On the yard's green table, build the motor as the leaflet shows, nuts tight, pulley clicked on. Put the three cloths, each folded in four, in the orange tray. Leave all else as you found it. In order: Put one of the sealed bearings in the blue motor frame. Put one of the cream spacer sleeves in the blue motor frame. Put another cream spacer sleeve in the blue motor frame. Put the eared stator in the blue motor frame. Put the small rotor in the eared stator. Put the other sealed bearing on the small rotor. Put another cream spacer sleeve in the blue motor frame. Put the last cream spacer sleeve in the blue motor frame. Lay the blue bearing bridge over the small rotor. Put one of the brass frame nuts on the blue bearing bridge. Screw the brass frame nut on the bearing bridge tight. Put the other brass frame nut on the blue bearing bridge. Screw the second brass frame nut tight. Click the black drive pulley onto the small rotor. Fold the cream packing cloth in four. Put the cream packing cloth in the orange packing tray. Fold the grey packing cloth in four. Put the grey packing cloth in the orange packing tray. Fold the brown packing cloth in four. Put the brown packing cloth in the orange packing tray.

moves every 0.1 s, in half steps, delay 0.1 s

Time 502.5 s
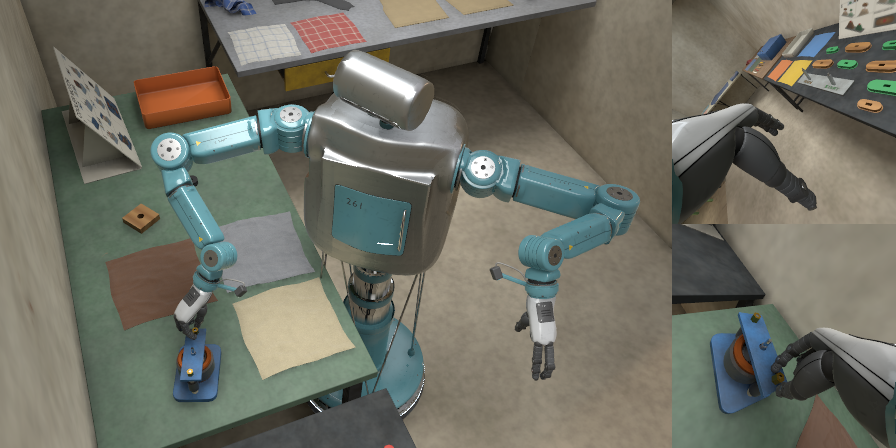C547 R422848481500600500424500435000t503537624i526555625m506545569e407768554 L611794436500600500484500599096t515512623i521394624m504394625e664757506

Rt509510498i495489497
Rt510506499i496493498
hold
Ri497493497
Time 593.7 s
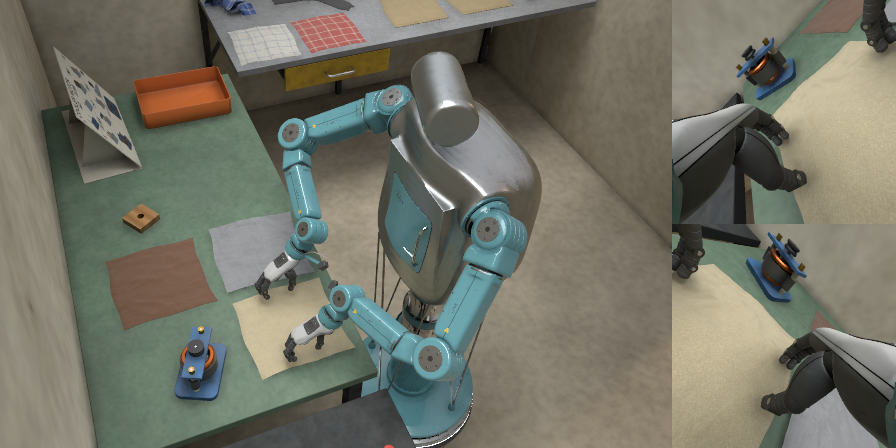C547 R471870529500600500408500462055t515511625i521582625m504582625e483795607 L491870481500600500592500538055t515488624i521418625m504418626e566810439

R500510500 L500510500
R500512500 L500512500
R500512500 L500510500
L500506500
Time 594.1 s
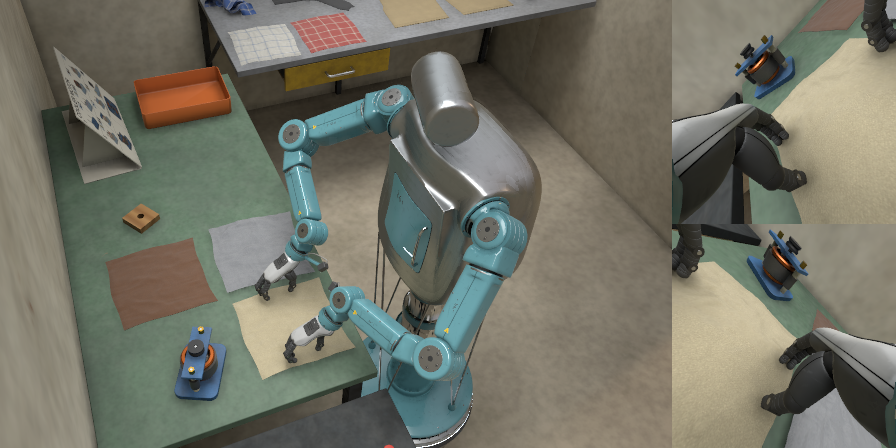C547 R471872529500600500408500462055t515511625i521582625m504582625e483796607 L491872481500600500592500539055t515488624i521418625m504418626e566810440

hold
hold
R500500500 L500502500
R500502500
R500506500 L500504500
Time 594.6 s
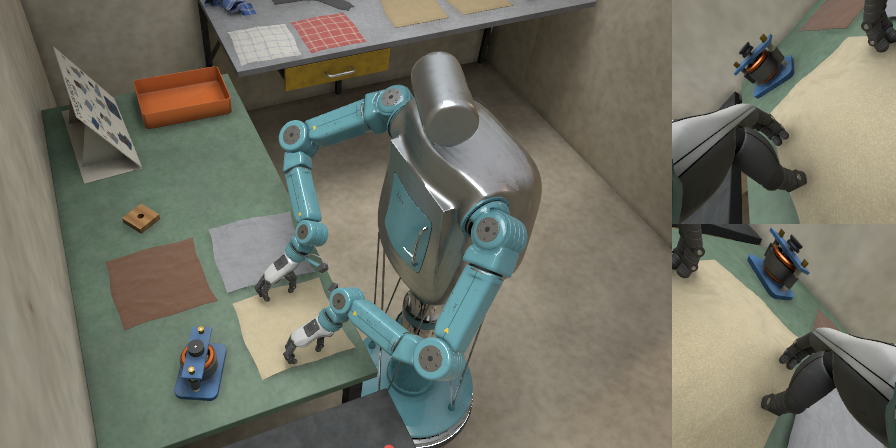C547 R471872529500600500408500462055t515511625i521582625m504582625e484796606 L491873481500600500592500539055t515488624i521418625m504418626e566811440

R500508500 L500504500
R500508500 L500506500
R500506500 L500506500
R502508500t500501500 L500508500
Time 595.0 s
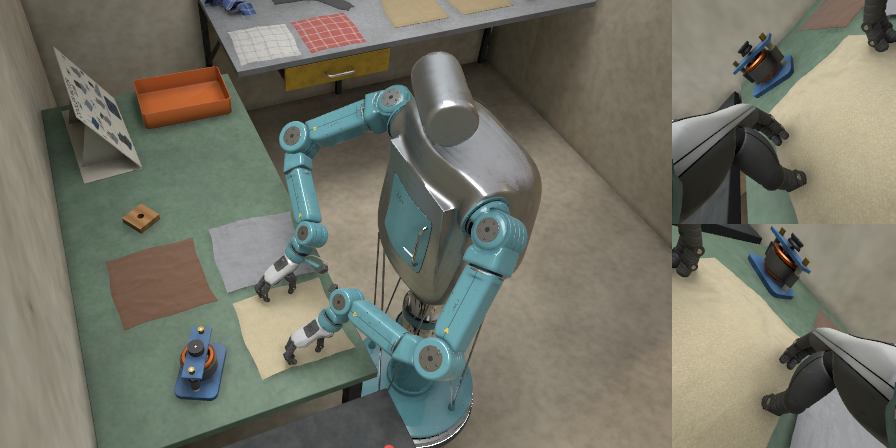C547 R471874529500600500408500462056t515511625i521582625m504582625e484797606 L491873481500600500592500539055t515488624i521418625m504419625e566811440

hold
Rm501500501 Lm500499500
hold
Rt501501500 Lt500499500
Lm500499501
hold
Rt501503500i500497500m500497500 Lt500496500i500503500m500502501
Rt500505500i500495500m500495500 Lt500495500i500505500m500504500
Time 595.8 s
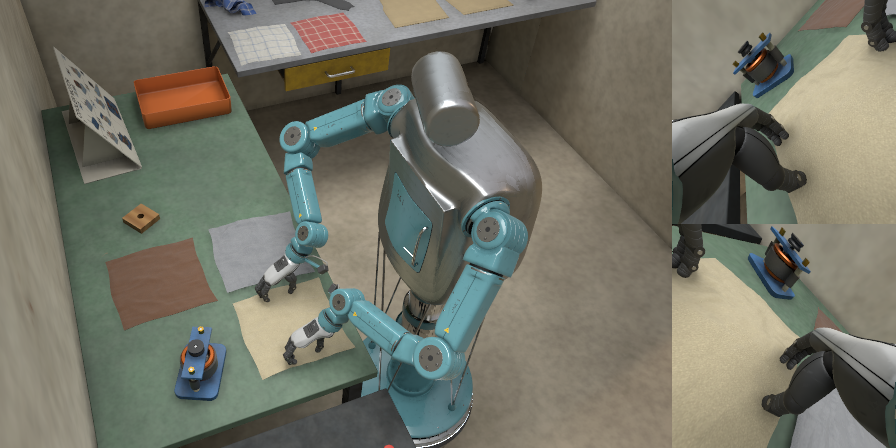C547 R471874529500600500408500462055t515511624i521581625m504582625e484797606 L491873481500600499592501539055t515488624i521419625m504419625e566811440

Ri500495500 L502506500t500495500i500505500m500505500
Ri500495500m500495500 Lt500495500i500505500m500505500
R500506502t501505500i500495500m500495500 Li500505500m500504500
Ri500495500m500495500 Lt500496500m500504500
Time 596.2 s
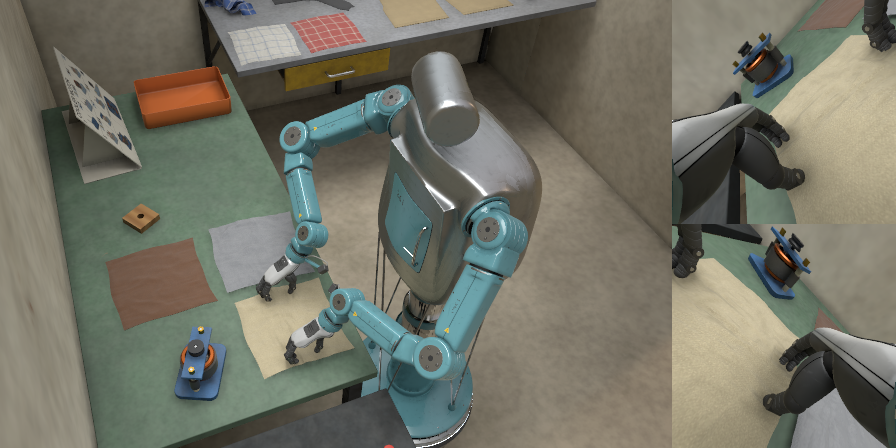C547 R471874529500600500408500462048t514513624i521576625m504576625e484797606 L491873481500600500592500539046t515485624i521424625m504424625e566811440

Rt501505500i500495500m500496500 Lt500496500i500504500m500504500
Rt500505500i500495500m500496500 Lt500495500i500504500m500504500
Rt500505500i500495500m500496500 Li500504500m500504500
R500508502t500505500i500495500m500496500 Lt501495500i500504500m500504500
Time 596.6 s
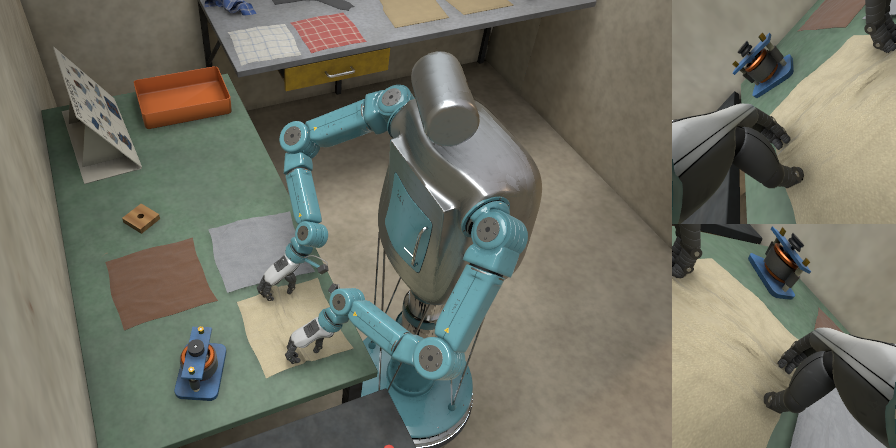C547 R471874529500600500408500462039t515516624i521569625m504570625e484797606 L491873481500600500592500539038t514482624i521429625m504429625e566811440

Rt500506500i500495500m500496500 Lt501495500i500504500m500504500
Ri500495500m500496500 Lt501495500i500504500m500504500
R500506502t501506500i500494500m500496501 Lt500495500i500504500m500504501
Rt501507500i500494500m500496501 Lt500494500i500504500m500504501
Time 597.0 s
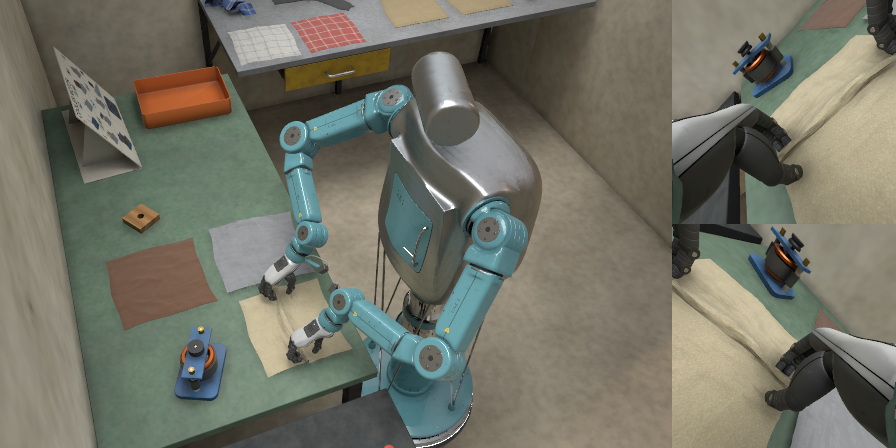C547 R471874529500600500408500462030t515519625i521563626m504566625e484797606 L491873481500600500592500539030t515479625i521433625m504433625e566811440

Rt501507500i500494500m500495500 Lt500494500i500504500m500504500
R500508502t500507500i500494500m500495500 Lt500494500i500505500m500505500
Rt500507500i500494500m500495500 Lt501494500i500505500m500505500
Rt500508500i500493500m500495500 L500506498t501493500i500505500m500505500
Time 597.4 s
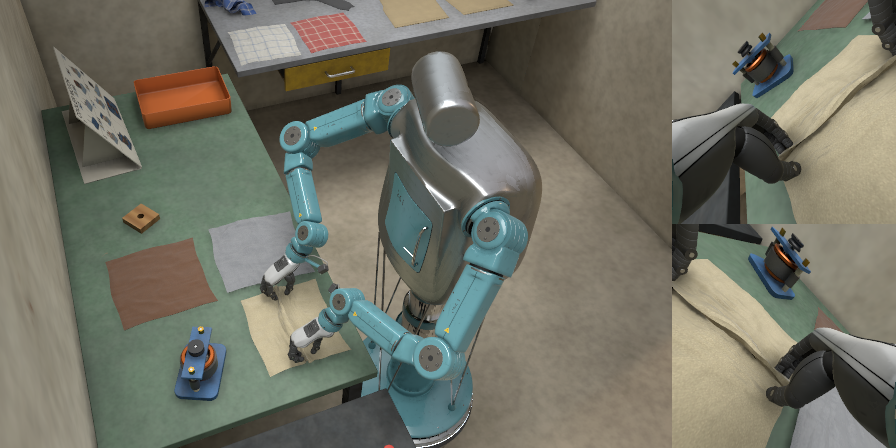C547 R471873529500600500408500462020t515524625i521557626m504560625e484797606 L491873481500600500592500539021t515474625i521438625m504438625e566811440

Rt500508500i500493500m500495500 Lt501493500i500505500m500505500
R500506502t500508499i500492498m500495499 Lt500492499i500505500m500505500
Rm500495500 Lt500498499i500506500m500505500
Rt500502499m500495500 L498506498i500506500m500506500
